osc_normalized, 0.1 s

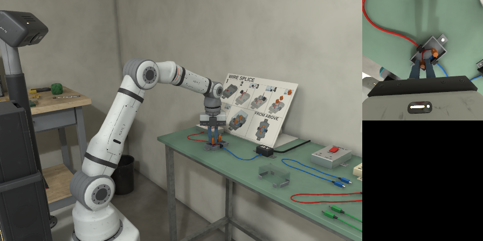R 631 52 38, 1 0 -100, 74 -67 0, 14. Base. Camera -229 -873 534, 57 76 -31, 80 -61 -3

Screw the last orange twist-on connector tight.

[-0.001, -0.002, -0.001, 0.000, 0.000, -0.045, 0.85, 0.000, 0.000, 0.000]
